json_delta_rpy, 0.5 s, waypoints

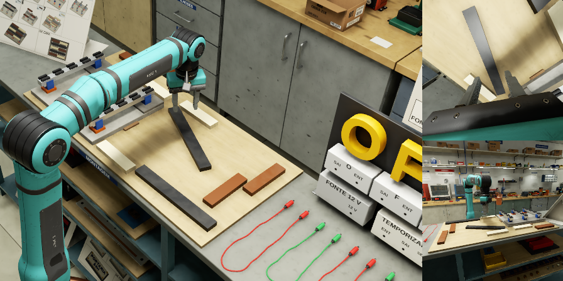R 647 145 1003, 0 0 -100, -91 42 0, 52. Camera -250 -962 2119, 51 55 -66, 77 -64 5

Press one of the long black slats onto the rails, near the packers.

{"arm": {"position": {"x": 6.2, "y": -11.7, "z": -9.8}, "rotation": {"roll": -0.3, "pitch": 0.1, "yaw": 6.0}}}
